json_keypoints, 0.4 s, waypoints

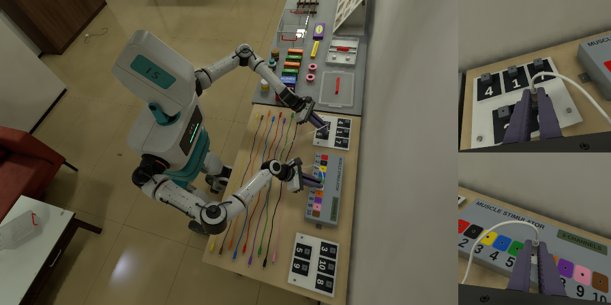R 678 -23 86, 75 18 -64, 23 -97 1, 11. L 674 291 64, 75 -15 -64, -20 -98 -1, 11. Base. Camera 594 -499 1129, -28 45 -85, 95 28 -17
{"right": {"points": [587.8, -44.4, 162.4, 674.5, -8.4, 86.0, 681.6, -38.0, 86.2]}, "left": {"points": [583.8, 308.6, 140.9, 671.0, 275.9, 63.7, 677.1, 305.8, 63.9]}, "base": [0.0, 0.0, 0.000]}

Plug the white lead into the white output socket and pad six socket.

{"right": {"points": [589.3, -46.4, 136.5, 673.8, -15.9, 56.3, 678.5, -35.3, 56.4]}, "left": {"points": [583.7, 308.5, 115.8, 669.1, 282.1, 35.1, 672.9, 301.7, 35.2]}}
